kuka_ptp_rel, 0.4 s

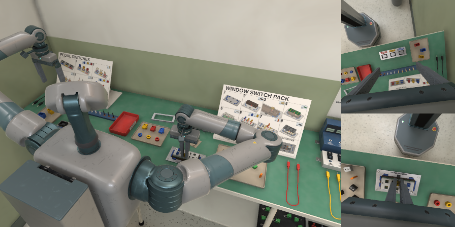R joints 79 38 -85 129 82 -94 87, 453 -143 52, 0 0 -100, -6 100 0, 11. L joints 1 112 9 101 113 -95 13, 435 588 301, 0 0 -100, 0 100 0, 128. Torso joints 661. Base. Camera -295 -442 992, 69 34 -64, 42 -91 -3

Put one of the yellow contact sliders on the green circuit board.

R: PTP_REL {A1 -0.24, A2 -0.01, A3 -0.14, A4 0.05, A5 -0.35, A6 0.10, A7 0.06}
R: GRIP(5.9)
L: PTP_REL {A1 0.13, A2 -0.05, A3 -0.06, A4 0.05, A5 -0.02, A6 -0.05, A7 0.02}
